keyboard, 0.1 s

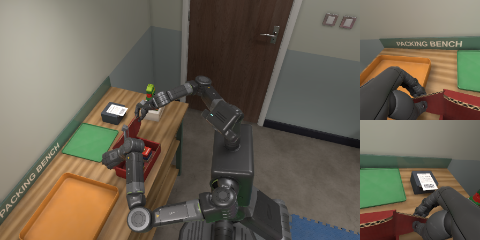R -208 1126 1139, -31 92 -23, -61 -1 79, 0, tips 15 39 123, 23 51 124, 7 56 125, -10 41 57, -21 40 52. L -309 1126 852, -13 92 37, 95 0 31, 0, tips 15 -39 123, 23 -51 124, 6 -56 125, -9 -40 59, -21 -40 53. Base. Camera 1311, 1 70 71, 100 -2 0

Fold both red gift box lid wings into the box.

R> d1 s1 e2 L> d2 w1 q2
